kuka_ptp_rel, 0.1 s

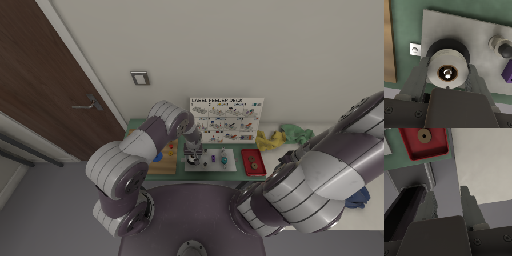R joints 53 2 35 119 0 23 -54, 225 -405 1045, 1 0 -100, 1 -100 0, 39. L joints -34 25 55 80 0 19 33, 354 -7 908, 0 0 -100, 0 -100 0, 57. Torso joints 817. Base. Head 0 55. Camera 13 -2 1682, 57 0 -82, 0 -100 0

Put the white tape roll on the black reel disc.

L: PTP_REL {A1 -0.05, A2 0.10, A3 0.12, A4 0.00, A5 0.00, A6 -0.23, A7 0.05}
L: GRIP(46.9)
